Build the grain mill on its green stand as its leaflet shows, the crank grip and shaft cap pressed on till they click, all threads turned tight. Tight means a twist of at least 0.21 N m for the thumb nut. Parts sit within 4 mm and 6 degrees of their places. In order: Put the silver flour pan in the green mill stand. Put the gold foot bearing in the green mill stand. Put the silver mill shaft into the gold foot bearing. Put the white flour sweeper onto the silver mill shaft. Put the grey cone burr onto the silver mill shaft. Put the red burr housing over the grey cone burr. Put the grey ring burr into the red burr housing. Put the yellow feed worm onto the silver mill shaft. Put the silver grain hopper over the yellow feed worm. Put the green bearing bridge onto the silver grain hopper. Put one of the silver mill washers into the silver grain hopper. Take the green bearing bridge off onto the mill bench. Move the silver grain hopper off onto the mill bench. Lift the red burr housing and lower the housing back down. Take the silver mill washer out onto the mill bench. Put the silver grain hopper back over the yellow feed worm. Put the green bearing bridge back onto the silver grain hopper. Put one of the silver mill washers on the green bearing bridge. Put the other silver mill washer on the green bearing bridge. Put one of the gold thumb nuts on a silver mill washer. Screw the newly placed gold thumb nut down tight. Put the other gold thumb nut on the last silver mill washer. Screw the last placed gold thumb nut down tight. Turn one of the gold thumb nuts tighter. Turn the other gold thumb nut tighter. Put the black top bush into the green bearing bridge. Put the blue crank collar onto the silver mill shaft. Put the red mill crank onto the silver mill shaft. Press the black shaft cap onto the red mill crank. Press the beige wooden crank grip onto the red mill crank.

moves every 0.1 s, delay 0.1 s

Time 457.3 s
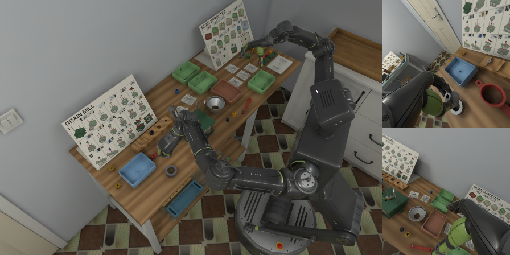C554 R571741529485597479420500560096t515488623i521606624m504606625r487607622l472604602e662734541 L469784426500600500584500554014t515469624i524440625m506440625r490457556l478458551e522731369

L519465534
L519466533500502500500
L519466533500502500500
L519466533500502500500e516483535
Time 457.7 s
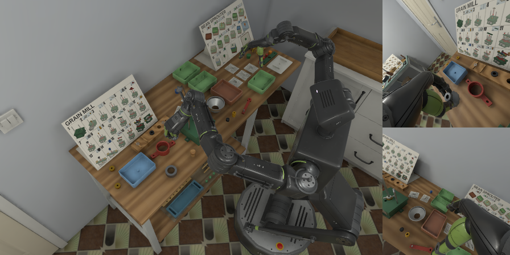C554 R571741529485597479420500560096t515488623i521606624m504606625r487607622l472604602e662734541 L477769441500600499586501551014t515469624i524440625m506440625r490457556l478458551e526725382

L519466533
L519466533500502500500
L519467532
L517470529501502500500
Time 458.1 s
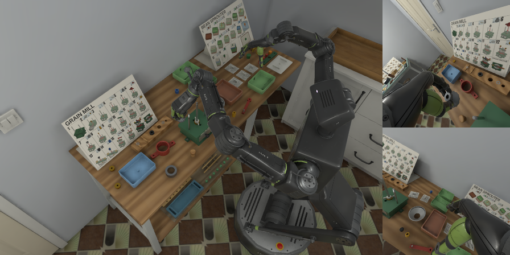C554 R571741529485597479420500560096t515488623i521606624m504606625r487607622l472604602e662734541 L484757455500600499587500550014t515469624i524440625m506440625r490457556l478458551e534718397

L514475524
L509483515
L504491505
L501497499
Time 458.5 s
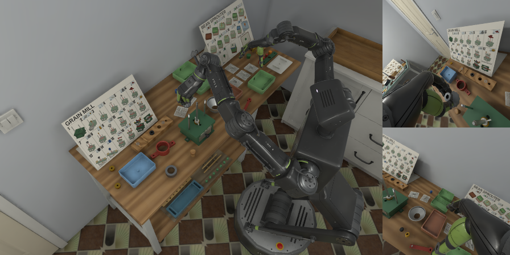C554 R571741529485597479420500560096t515488623i521606624m504606625r487607622l472604602e662734541 L491745468500600500588500548014t515469624i524440625m506440625r490457556l478458551e544716411

hold
hold
hold
hold
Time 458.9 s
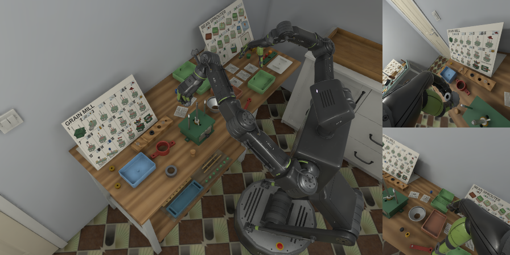C554 R571741528485597479420500560096t515488623i521606624m504606625r487607622l472604602e662734541 L491744468500600500588500548014t515469624i524440625m506440625r490457556l478458551e544716412

L501499497
hold
hold
L501498498
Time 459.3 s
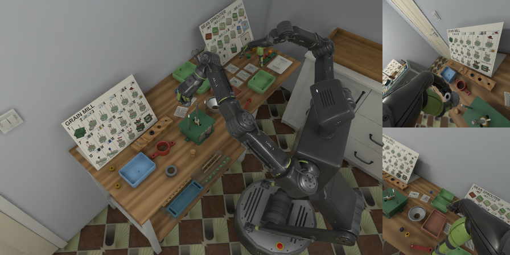C554 R571741529485597479420500560096t515488623i521606624m504606625r487607622l472604602e662734541 L491744468500600500588500548014t515469624i524440625m506440625r490457556l478458551e544716411

hold
hold
B500494504
B499484512
B498472520
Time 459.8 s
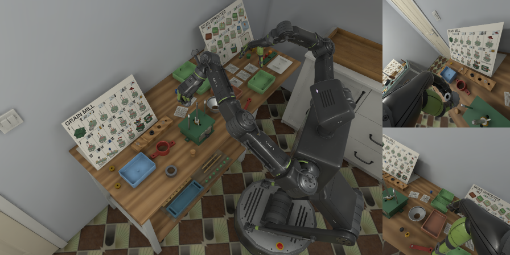C554 R570741529485597479420500559096t515488623i521606624m504606625r487607622l472604602e662734542 L491744467500600500588500548014t515469624i524440625m506440625r490457556l478458551e544716412

B497462526
B497454532
B498449536
B498447538
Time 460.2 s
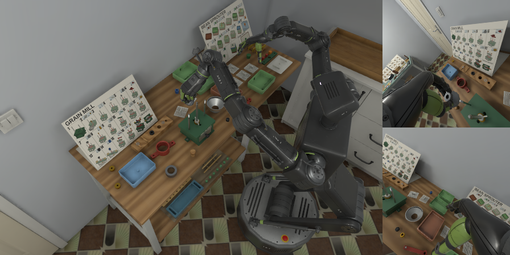C554 R570741537487597478415500553096t515488623i521606624m504606625r487607622l472604602e660734557 L495744470500600500584500555014t515469624i524440625m506440625r490457556l478458551e552716418

L499500497500500500500 B498446538
B497449536
B497455532
B498462528
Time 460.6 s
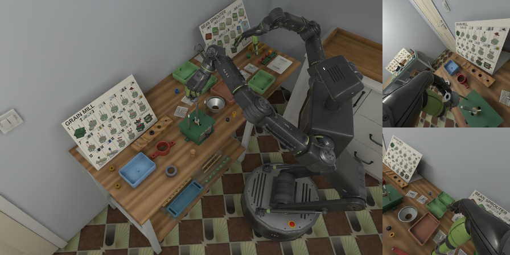C554 R566742550489597476410501543096t515488623i521606624m504606625r487607622l472604602e654734579 L500744475500600499577500564014t515469624i524440625m506440625r490457556l478458551e562716429

L501498496 B499471521
B499482513
hold
hold
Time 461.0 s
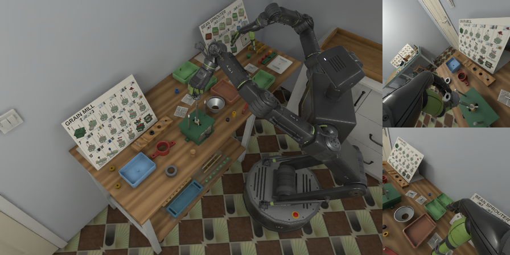C554 R564742557491597476407500537096t515488623i521606624m504606625r487607622l472604602e649733592 L502744477500600500573500568014t515469624i524440625m506440625r490457556l478458551e568716435

L502500496 B500500500
L503506499
L504513503
L503514502
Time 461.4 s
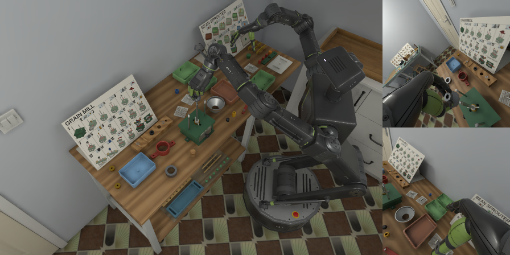C554 R564741555491597476407500537096t515488623i521606624m504606625r487607622l472604602e649734592 L502745476500600500572500569014t515469624i524440625m506440625r490457556l478458551e567716435

L501512498
L501507497
hold
hold
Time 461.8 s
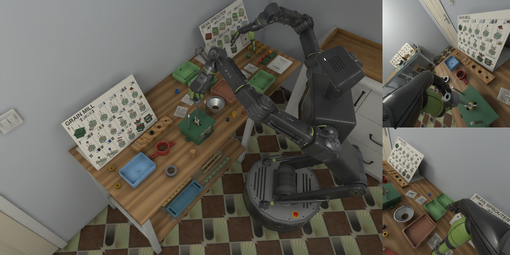C554 R564741557491597476407500537096t515488623i521606624m504606625r487607622l472604602e649734592 L503751477500600500573500569014t515469624i524440625m506440625r490457556l478458551e565718432

hold
L501498500497504500500
L501498500494507501500
L502498500492508501500
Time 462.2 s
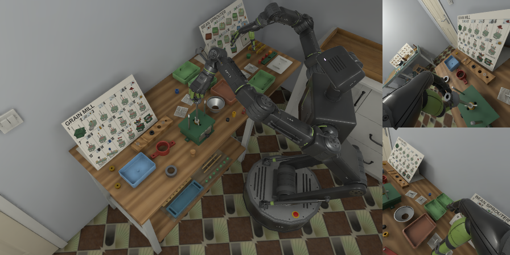C554 R564741557491597476407500537096t515488623i521606624m504606625r487607622l472604602e649734592 L503751477500600499573500568014t515469624i524440625m506440625r490457556l478458551e565718433

L502499500493508500500
L501499500496505500500
hold
hold
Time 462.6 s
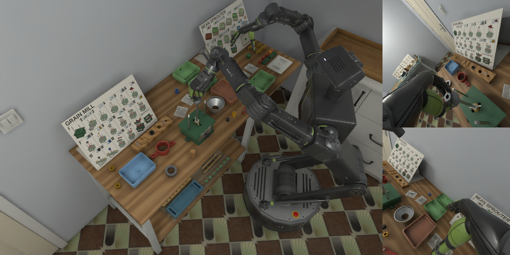C554 R564741557491597476407500537096t515488623i521606624m504606625r487607622l472604602e649734592 L503751478499599488581508558014t515469624i524440625m506440625r490457556l478458551e566718434

hold
L501500499500499501500
L501502499500498501500
L501504499499498500500
L501505499499498500500
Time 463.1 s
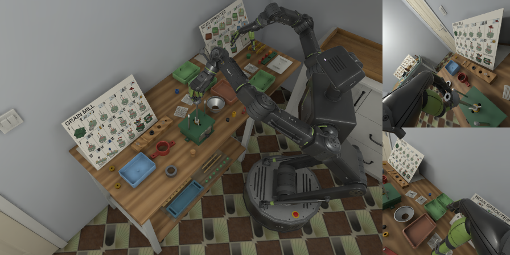C554 R564741557491597476407500537096t515488623i521606624m504606625r487607622l472604602e649734592 L503752478498599488580509560014t515469624i524440625m506440625r490457556l478458551e566718434

L501506499
L501507498
L501507498
L501506498
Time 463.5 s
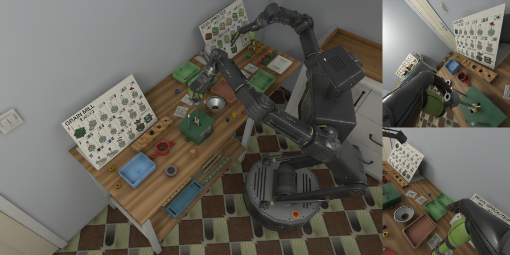C554 R564741557491597476407500537096t515488623i521606624m504606625r487607622l472604602e649734592 L503755478498599487579509561014t515469624i524440625m506440625r490457556l478458551e565720434

L501505499
L501504499
L502502499
hold
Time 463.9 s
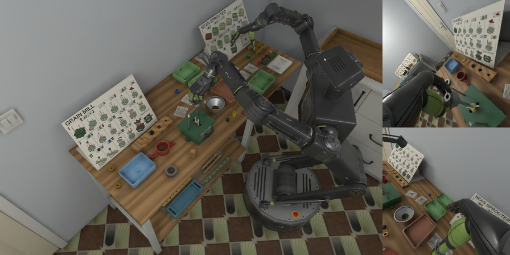C554 R564741557491597476407500537096t515488623i521606624m504606625r487607622l472604602e649734592 L503758478498599487579509561014t515469624i524440625m506440625r490457556l478458551e564721434

L501499498
hold
hold
hold
L502502498504500504500t501483495i499507498m500508496
